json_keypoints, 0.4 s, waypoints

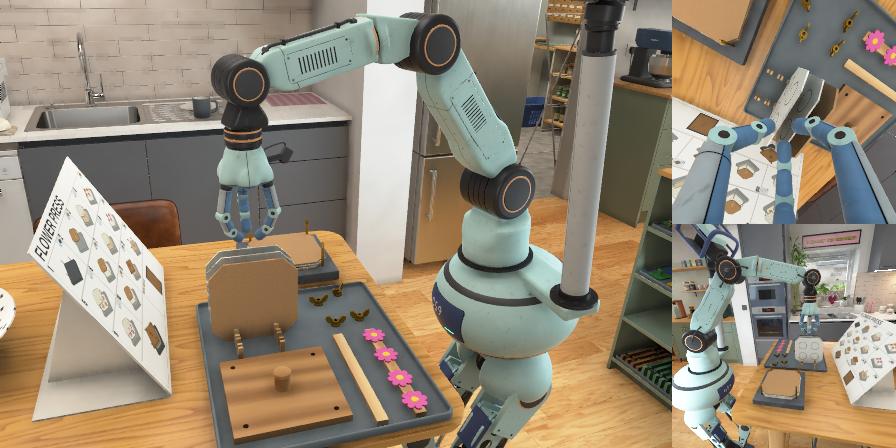R 533 114 1141, -1 0 -100, 1 100 0, 24, tips 0 -20 147, 17 9 147, -17 10 147. Base. Camera 654 996 1545, -28 -87 -40, -96 29 2
{"arm": {"points": [534.1, 114.0, 1261.1, 532.9, 92.5, 1141.0, 533.3, 136.1, 1141.1], "thumb": [0.0, -20.1, 146.6], "index": [17.1, 9.5, 147.0], "middle": [-17.0, 10.0, 147.0]}, "base": [0.0, 0.0, 0.000]}

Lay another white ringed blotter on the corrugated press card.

{"arm": {"points": [535.0, 113.6, 1223.6, 533.8, 96.5, 1103.7, 534.1, 129.3, 1103.5], "thumb": [0.0, -15.1, 146.6], "index": [12.1, 6.5, 147.0], "middle": [-12.0, 7.0, 147.0]}, "base": [-0.2, -0.1, 0.000]}
